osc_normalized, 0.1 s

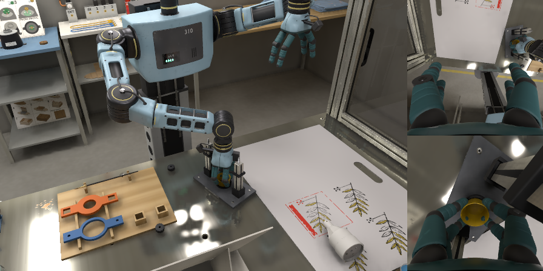R 498 -47 35, 0 1 -100, -66 75 0, 23, tips 19 -19 130, 19 20 130, -19 19 130, -19 -20 130. L 481 216 406, 0 0 -100, 0 -100 0, 112, tips 19 66 131, 19 -66 131, -19 -66 131, -19 66 131. Base. Camera 1202 -488 794, -73 38 -57, 49 87 -4

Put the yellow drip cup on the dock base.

[0.000, 0.000, 0.000, 0.000, 0.000, 0.000, 0.52, -0.002, -0.014, 0.000, 0.000, 0.015, 0.003, 0.000, 0.012, 0.001, 0.000, -0.017, 0.001, 0.000, 0.000, 0.000, 0.000, 0.000, 0.000, -1.00, 0.000, 0.000, 0.000, 0.000, 0.000, 0.000, 0.000, 0.000, 0.000, 0.000, 0.000, 0.000, 0.000, 0.000, 0.000]
